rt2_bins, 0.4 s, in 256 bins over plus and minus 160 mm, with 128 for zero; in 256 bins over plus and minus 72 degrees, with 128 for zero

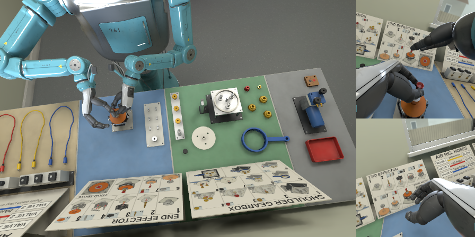R 536 -101 1040, 53 63 -57, 77 -64 0, 31, tips 15 24 124, 24 70 125, 6 69 125. L 461 -110 953, 20 -79 -58, -96 -27 3, 2, tips 16 -34 124, 16 -58 126, 7 -45 63. Base. Camera 824 151 1734, -33 1 -94, 17 98 -5

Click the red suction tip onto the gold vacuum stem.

0 109 121 120 128 128 149 209 128 132 128 128 124 128 128 123 128 129 129 123 127 121 128 255 128 128 128 128 128 128 128 128 128 128 128 128
